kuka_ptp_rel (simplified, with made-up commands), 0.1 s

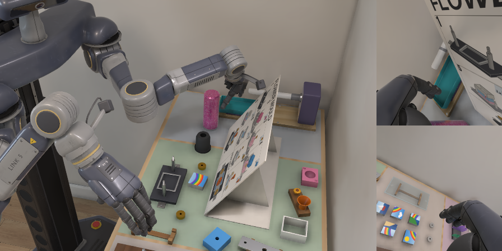R joints 52 94 -42 89 70 -106 27, 514 -295 347, 0 0 -100, 100 0 0, 96, tips 15 -12 123, 21 106 124, 4 106 125, -13 107 122, -28 104 102. L joints -31 92 82 84 -120 -76 26, 461 391 168, -28 -4 -96, -10 -99 7, 95, tips 15 8 124, 23 -100 126, 7 -102 125, -10 -40 66, -21 -39 59. Torso joints 561. Base. Camera 874 -720 1001, -36 69 -63, 89 47 0

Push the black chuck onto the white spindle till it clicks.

R: PTP_REL {A1 0.04, A2 -0.11, A3 -0.05, A4 0.09, A5 -0.04, A6 0.06, A7 0.00}
L: PTP_REL {A1 -4.42, A2 -2.12, A3 -0.06, A4 2.50, A5 -0.13, A6 -0.82, A7 0.97}
L: GRIP(94.7)
